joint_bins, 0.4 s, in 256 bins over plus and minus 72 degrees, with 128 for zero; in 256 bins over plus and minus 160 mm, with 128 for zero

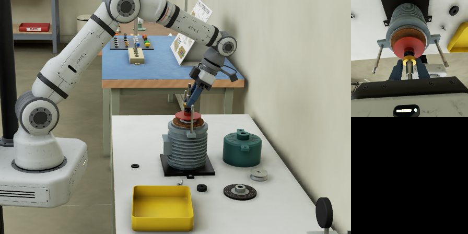R joints -26 35 82 8 90 14, 500 250 952, -46 -8 -88, 18 -98 0, 33. Torso joints 407. Base. Camera 558 -1609 1531, -5 95 -32, 100 6 3

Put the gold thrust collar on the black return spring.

128 128 128 128 128 128 111 128 128 128 128
